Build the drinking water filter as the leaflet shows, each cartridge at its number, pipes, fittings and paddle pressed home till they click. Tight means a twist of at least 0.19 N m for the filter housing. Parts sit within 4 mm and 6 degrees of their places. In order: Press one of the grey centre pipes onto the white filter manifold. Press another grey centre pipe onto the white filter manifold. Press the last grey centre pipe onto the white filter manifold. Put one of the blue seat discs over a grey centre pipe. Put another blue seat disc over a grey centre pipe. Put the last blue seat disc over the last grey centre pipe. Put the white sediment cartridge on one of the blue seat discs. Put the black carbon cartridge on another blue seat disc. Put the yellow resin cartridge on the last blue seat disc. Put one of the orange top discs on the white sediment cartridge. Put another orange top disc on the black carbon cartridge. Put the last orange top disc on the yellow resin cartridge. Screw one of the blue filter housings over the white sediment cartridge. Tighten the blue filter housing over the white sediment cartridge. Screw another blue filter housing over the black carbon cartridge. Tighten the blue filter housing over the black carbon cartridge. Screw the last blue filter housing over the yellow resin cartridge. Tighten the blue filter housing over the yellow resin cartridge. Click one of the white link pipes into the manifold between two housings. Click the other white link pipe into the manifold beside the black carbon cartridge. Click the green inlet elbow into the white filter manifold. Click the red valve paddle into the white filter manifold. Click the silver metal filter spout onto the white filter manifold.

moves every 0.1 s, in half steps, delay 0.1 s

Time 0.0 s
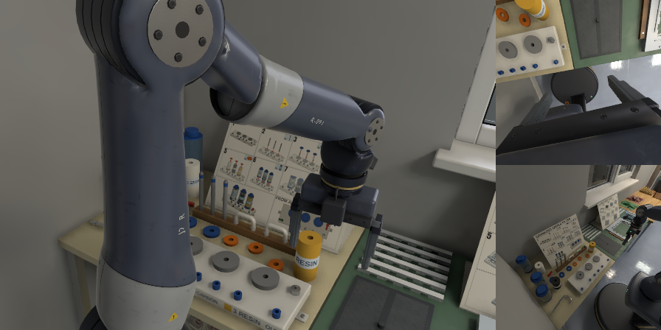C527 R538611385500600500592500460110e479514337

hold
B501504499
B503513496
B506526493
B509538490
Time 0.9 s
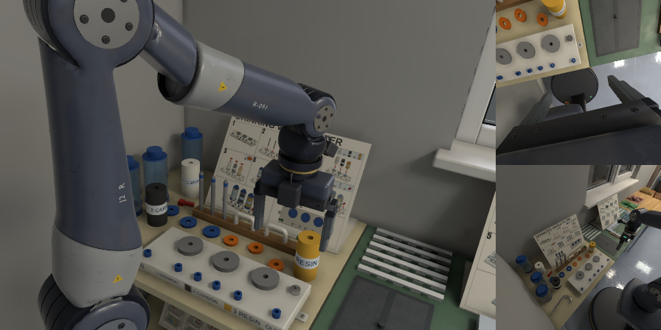C527 R518611399500600500589500455110e456514354

B515560484
B513554485
B511547487
B509538489
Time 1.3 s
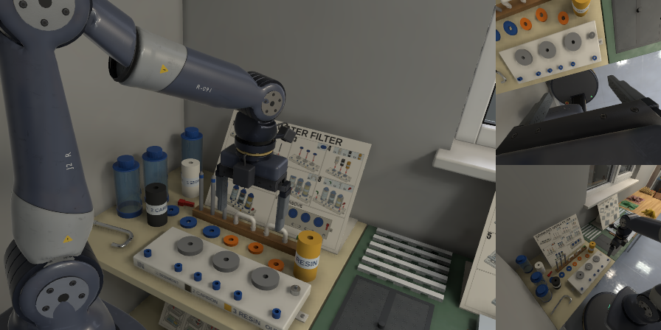C527 R502611411500600500587500451110e439514370

B506527493
B503514496
hold
R502500497
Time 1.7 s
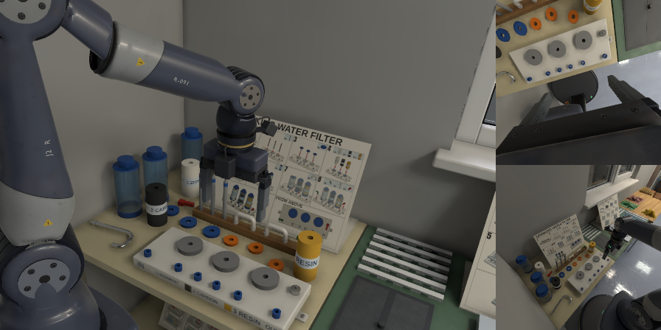C527 R497611415500600500586500450110e433514374

hold
hold
R499504517500506500460
R498512539500514500460
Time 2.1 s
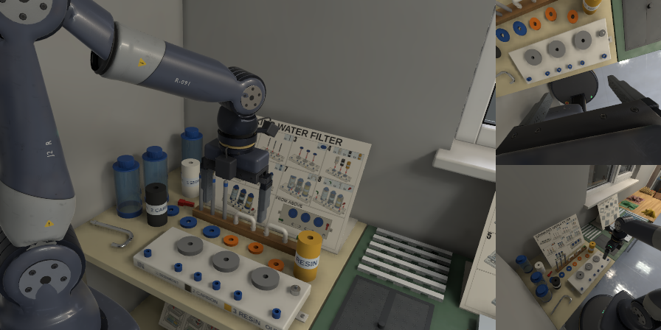C527 R498611416500600500585500448110e434515375

R495522572500524500460
R492530601500532500460
R492534618500538500460
R491536625500542500460
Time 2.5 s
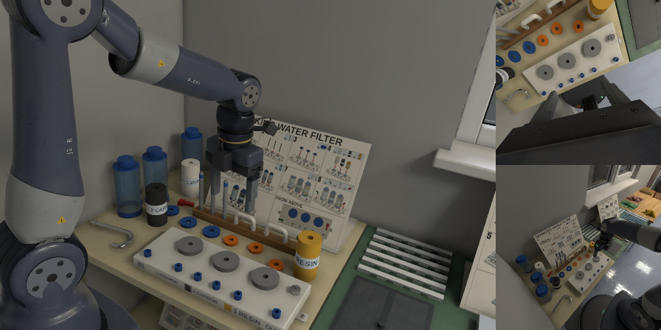C527 R496617436500600500572499430074e442517386

R490538627501542498460
R489538624503542500463
R491536625503542500500
R491536625503542500500
